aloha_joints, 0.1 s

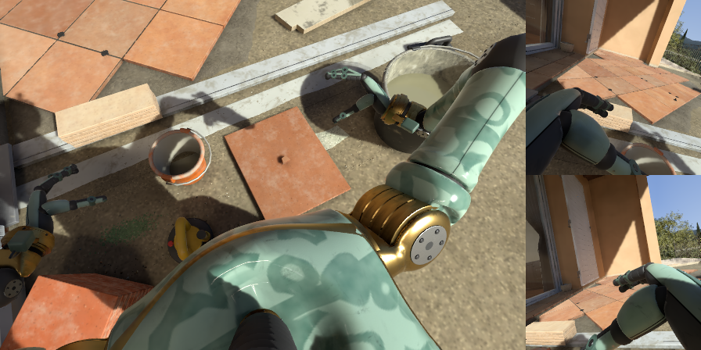R joints 134 56 -40 98 -97 90 71, 347 -322 359, 40 84 -37, 88 -24 41, 81, tips 13 -10 103, 18 89 104, 3 90 105. L joints 139 41 -25 125 -69 58 68, 397 229 338, 36 -79 -49, -91 -40 -2, 81, tips 13 10 103, 18 -89 104, 3 -89 105. Torso joints 69. Camera 103 -25 784, 32 -16 -93, -44 -90 0
[2.428, 0.710, -0.428, 2.173, -1.209, 1.010, 1.179, 1.00, 0.013, 0.010, 0.103, 0.018, -0.089, 0.104, 0.003, -0.089, 0.105, 2.343, 0.982, -0.693, 1.718, -1.692, 1.565, 1.235, 1.00, 0.013, -0.010, 0.103, 0.018, 0.089, 0.104, 0.003, 0.090, 0.105, 0.069]

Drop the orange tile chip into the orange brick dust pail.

[2.439, 0.704, -0.436, 2.178, -1.211, 1.008, 1.186, 1.00, 0.013, 0.010, 0.103, 0.018, -0.089, 0.104, 0.003, -0.089, 0.105, 2.352, 0.973, -0.703, 1.722, -1.690, 1.567, 1.241, 1.00, 0.013, -0.010, 0.103, 0.018, 0.089, 0.104, 0.003, 0.090, 0.105, 0.057]
